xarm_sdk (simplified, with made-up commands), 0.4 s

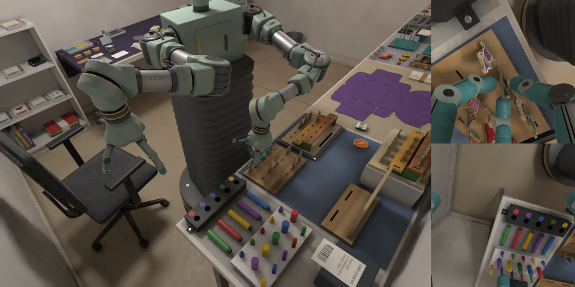R 429 -456 307, 0 0 -100, 0 100 0, 142, tips 0 -82 147, 71 41 147, -71 41 147. L 439 -48 65, -5 -1 -100, -97 -22 5, 18, tips 0 17 147, 15 -9 147, -15 -8 147. Base. Camera 947 -486 781, -65 34 -68, 53 84 -9
right.set_servo_cartesian([428.7, -456.4, 307.3, 179.9, -0.1, 180.0])
right.set_gripper_position(850)
right.move_thumb(0.0, -81.8, 146.7)
right.move_index(70.7, 40.8, 146.7)
right.move_middle(-70.7, 40.8, 146.7)
left.set_servo_cartesian([438.6, -48.3, 64.5, 176.9, 0.0, -77.1])
left.set_gripper_position(110)
left.move_thumb(0.0, 17.4, 146.6)
left.move_index(14.8, -8.6, 146.8)
left.move_middle(-14.7, -8.4, 146.5)
base.move(0.0, 0.0, 0.0)

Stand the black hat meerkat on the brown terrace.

right.set_servo_cartesian([428.6, -456.2, 307.4, 180.0, -0.1, 180.0])
right.move_index(70.7, 40.8, 146.8)
left.set_servo_cartesian([438.9, -48.1, 64.0, 176.9, 0.0, -77.1])
left.set_gripper_position(46)
left.move_thumb(0.0, 12.4, 146.5)
left.move_index(9.8, -5.6, 146.8)
left.move_middle(-10.8, -6.4, 146.5)
base.move(0.1, -0.1, 0.0)
